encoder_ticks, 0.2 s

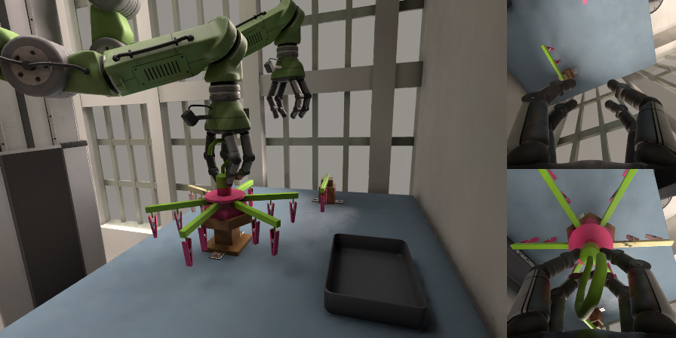R joints -43 23 31 49 133 130 12, 464 167 145, 0 0 -100, -97 25 0, 22, tips 19 -20 146, 18 18 146, -18 5 142, -18 -5 142. L joints 39 -6 84 36 63 -151 14, 431 478 258, 0 0 -100, -98 17 0, 45, tips 18 31 147, 18 -30 146, -18 -30 146, -18 30 146. Torso joints 799. Base. Camera 837 -264 283, -57 79 -21, 81 58 -5
1554,2307,2405,2608,3567,3522,2179,22,19,-20,146,18,18,146,-18,5,142,-18,-5,142,2486,1979,3002,2459,2761,329,2209,45,18,31,147,18,-30,146,-18,-30,146,-18,30,146,799,0,0,2048

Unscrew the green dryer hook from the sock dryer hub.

1546,2270,2464,2582,3567,3521,1848,7,18,-4,140,18,-8,134,-18,-8,136,-18,8,136,2486,1979,3003,2460,2761,329,2209,45,18,31,146,18,-31,146,-18,-31,146,-18,31,146,799,0,0,2048
